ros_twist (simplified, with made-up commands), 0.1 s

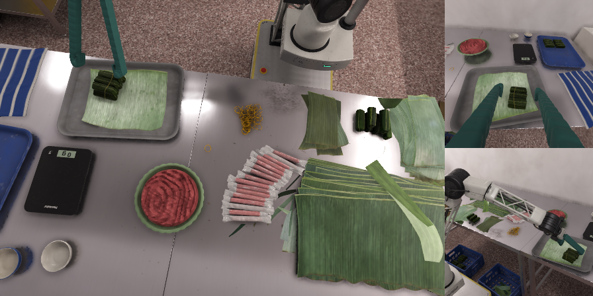R 617 -811 114, 60 -8 -80, -12 -99 0, 125. Camera 1057 -339 789, -31 -2 -95, -15 99 2

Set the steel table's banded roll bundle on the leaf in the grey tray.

twist: {linear: {x: -0.073, y: 0.005, z: 0.164}, angular: {x: 0.00, y: 0.00, z: 0.00}}
gripper: {position: 0.125}
